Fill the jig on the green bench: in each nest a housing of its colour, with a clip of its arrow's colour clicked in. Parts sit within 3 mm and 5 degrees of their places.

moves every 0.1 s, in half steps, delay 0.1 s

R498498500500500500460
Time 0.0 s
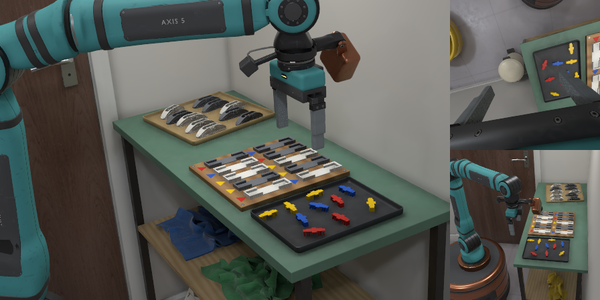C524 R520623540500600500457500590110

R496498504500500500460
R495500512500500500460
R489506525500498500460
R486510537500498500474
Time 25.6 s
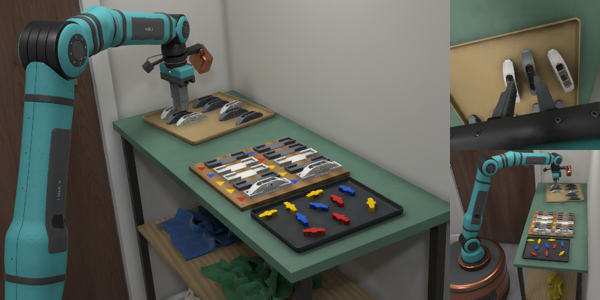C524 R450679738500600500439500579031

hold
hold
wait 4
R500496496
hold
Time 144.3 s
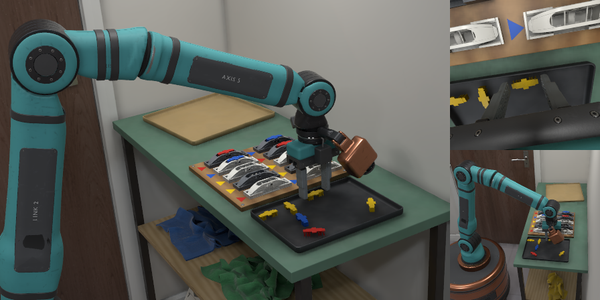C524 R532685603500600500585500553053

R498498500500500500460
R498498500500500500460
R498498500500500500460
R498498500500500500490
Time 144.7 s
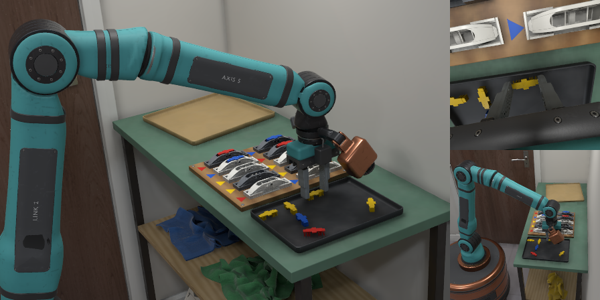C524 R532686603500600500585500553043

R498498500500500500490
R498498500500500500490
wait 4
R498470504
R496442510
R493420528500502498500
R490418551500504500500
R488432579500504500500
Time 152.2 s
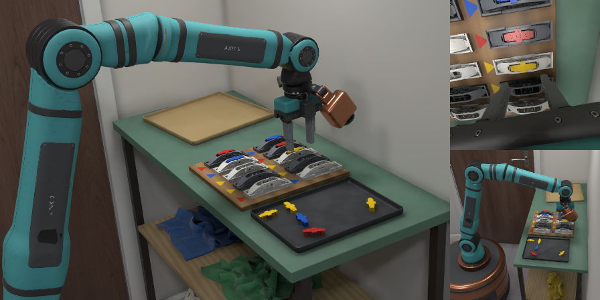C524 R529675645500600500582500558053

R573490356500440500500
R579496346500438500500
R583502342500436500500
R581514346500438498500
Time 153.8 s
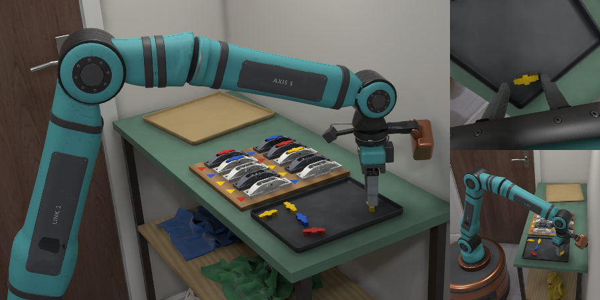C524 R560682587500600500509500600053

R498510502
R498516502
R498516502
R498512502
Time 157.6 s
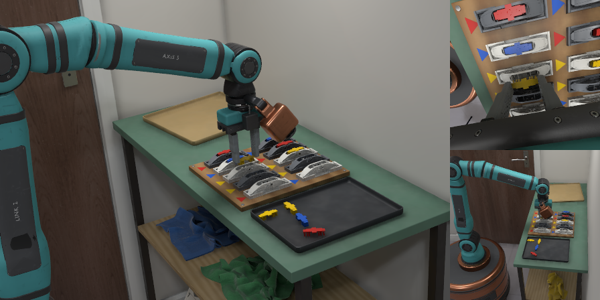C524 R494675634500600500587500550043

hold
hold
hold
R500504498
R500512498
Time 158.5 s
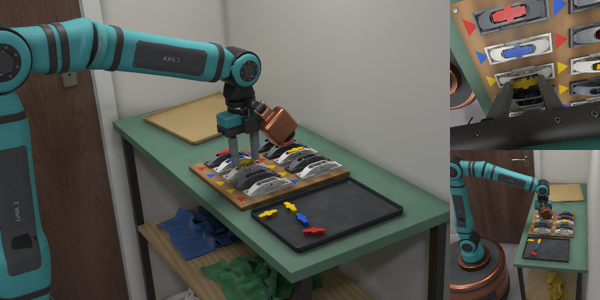C524 R494678635500600500587500549043

hold
hold
hold
hold
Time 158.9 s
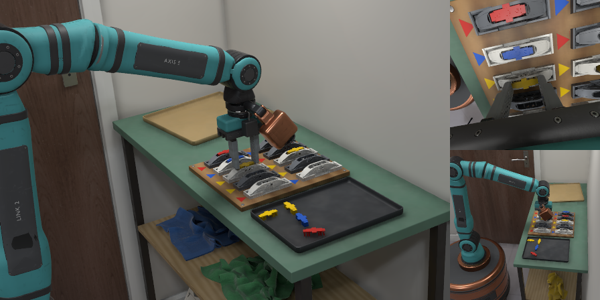C524 R494679635500600500587500549043

R500516498
R500530498
R500534498
R500530498
R498510498
R498490498
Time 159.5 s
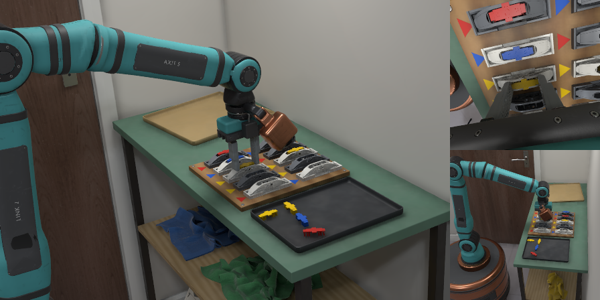C524 R494680635500600500587500549043

R498488498
R498486498
hold
hold
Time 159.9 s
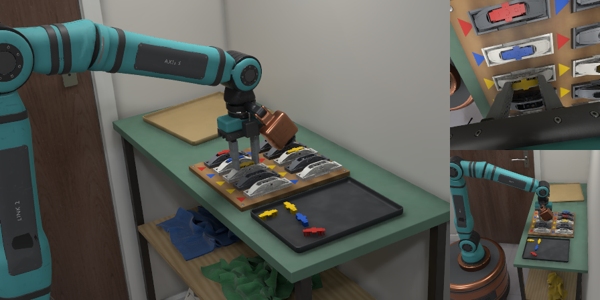C524 R494679635500600500587500549043

hold
hold
R500492500
R500486500
R500484500
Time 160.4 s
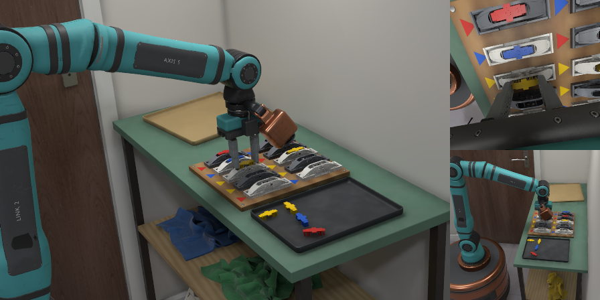C524 R494679635500600500587500549043

hold
R498494498
hold
hold
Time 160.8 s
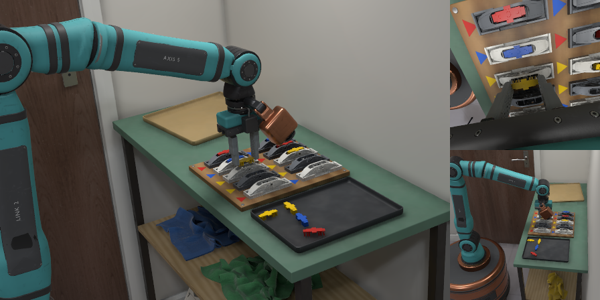C524 R494677635500600500587500549043

R498500498
R498504498500502500500
R498508498
R498512500
R498512500
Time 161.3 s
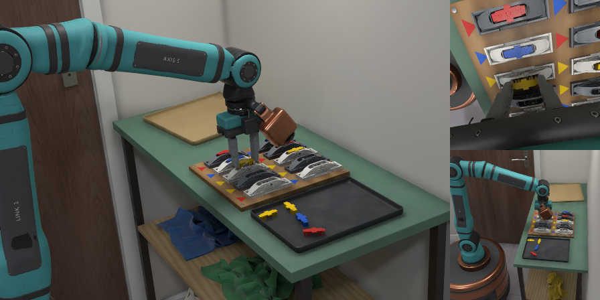C524 R494678635500600500587500549043

R498512500
hold
hold
hold
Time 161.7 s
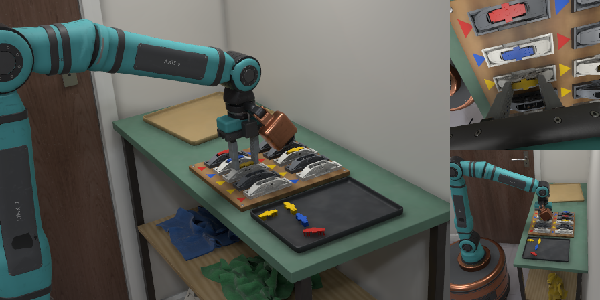C524 R494680635500600500587500549043

R500498498
hold
hold
R498498498500500500510
R498498498500500500509
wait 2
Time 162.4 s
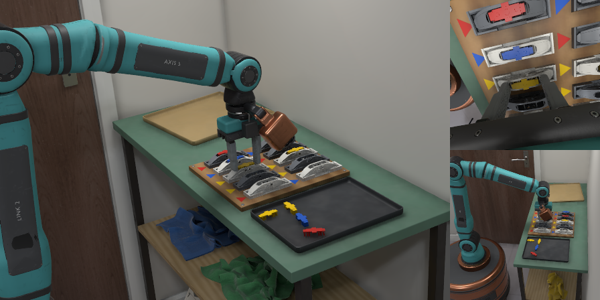C524 R494680635500600500587500549052

R498492500
R498486500
R498482500
R500484500
hold
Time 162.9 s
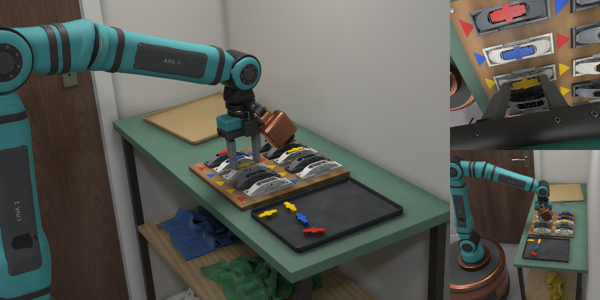C524 R494679635500600500587500549052

hold
hold
R498498500502498500460
R498498500502498500460
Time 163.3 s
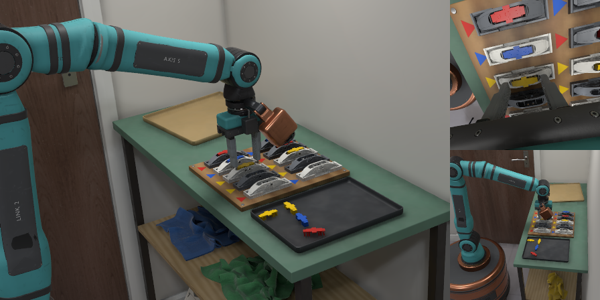C524 R494678635500600500587500549052

R498498498500500500460
R498498498500500500473
hold
hold
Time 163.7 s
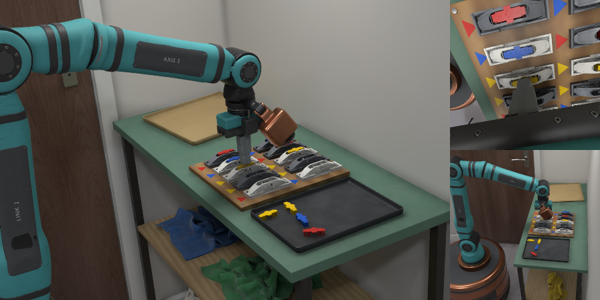C524 R494678635500600500587500549000

R500502500
R500510500
R500524498
R498536498
R498540498
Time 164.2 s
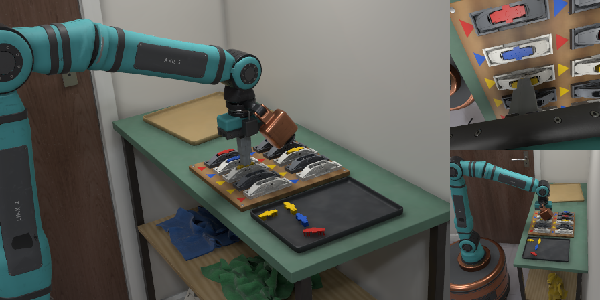C524 R494679635500600500587500549000

R498540498
hold
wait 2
R498522498
R498508498
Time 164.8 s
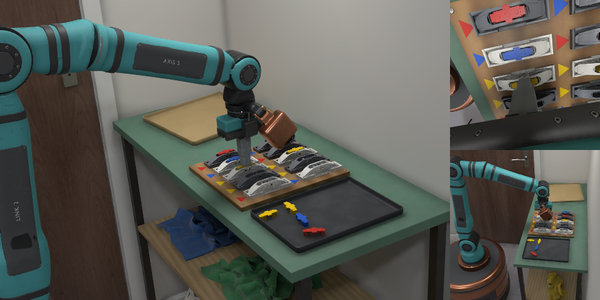C524 R494679635501600501587499549000

R498498498
R498492498500500500540
R498492498500500500540
R498492498500500500540
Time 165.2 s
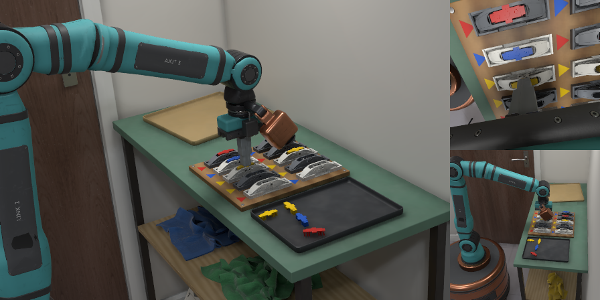C524 R494679635500600500587500549003

R498492498500500500527
hold
R498496498
R498498498
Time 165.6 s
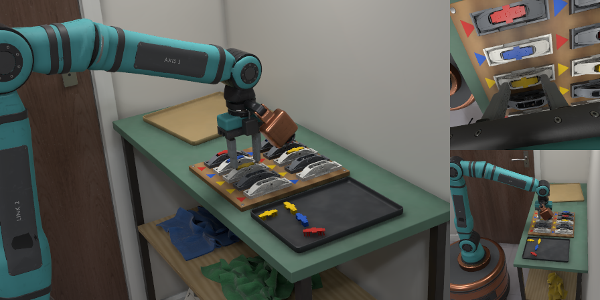C524 R494678635500600500587500549052

R498504498
R498508498
R498508498
hold
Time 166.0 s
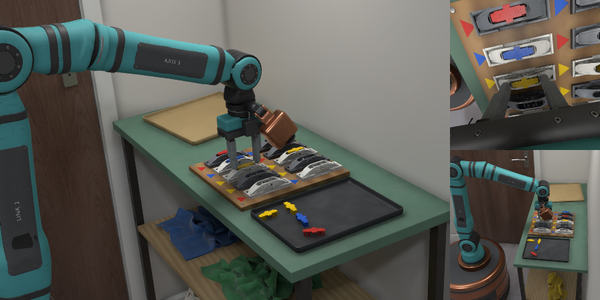C524 R494679635500600500587500549052

hold
hold
R500498500500500500460
R500498500500500500460
R500498500500500500460
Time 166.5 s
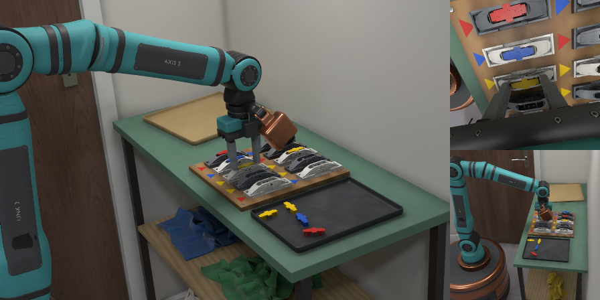C524 R494680635500600500587500549043

R498498498500500500490
R498498498500500498490
R498494498500500498490
R498490500
R500490500500500500500
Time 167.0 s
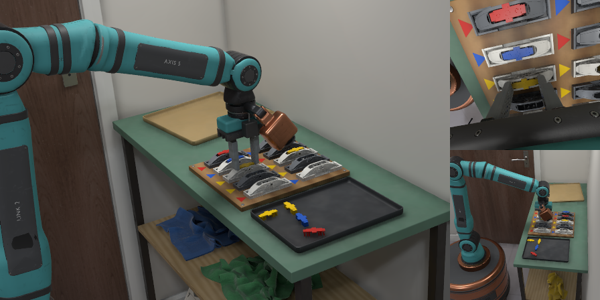C524 R494680635500600500587500549043

hold
hold
hold
hold
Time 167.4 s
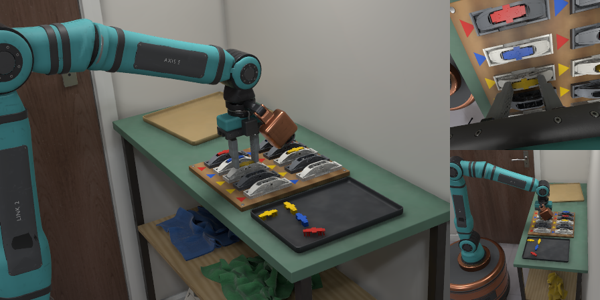C524 R494679635500600500587500549043

hold
R498500498
R498504498
hold
R498504498500500500510
hold
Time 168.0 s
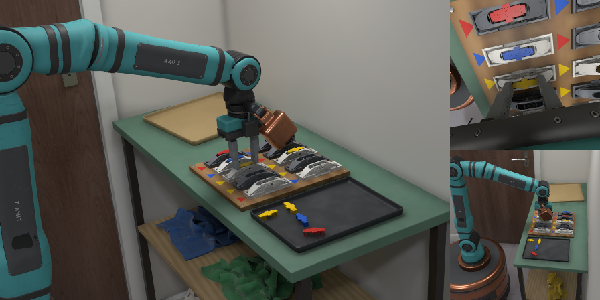C524 R494680635500600500587500549043

hold
hold
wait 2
R502484496
R505470486
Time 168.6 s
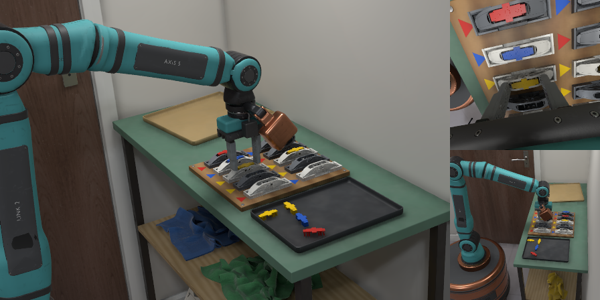C524 R494680635500600500587500549053

R518460463500502500500
R531460436500504500500
R548468406500506500500
R558478381500506500475
